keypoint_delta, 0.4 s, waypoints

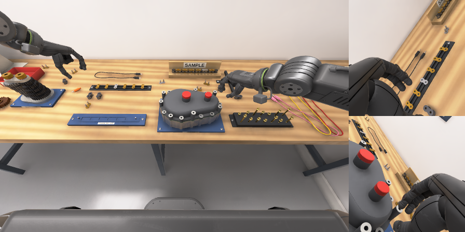R 190 328 359, -16 96 21, -56 -27 78, 17, tips 13 24 104, 20 54 105, 5 55 105, -8 34 55, -18 33 50. L -360 277 416, 1 100 0, -39 0 -92, 46, tips 13 -10 104, 20 -69 105, 5 -68 105, -8 -34 55, -18 -32 50. Base. Head 0 53. Camera 1349, 0 80 60, 100 0 0

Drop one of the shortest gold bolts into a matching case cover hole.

R582566499517501479511512465t500501501i500501500m500500501r500500501l500500501 L500500500499500496502500504t500500500i500500500m500500500r500500500l500500500 B500500500
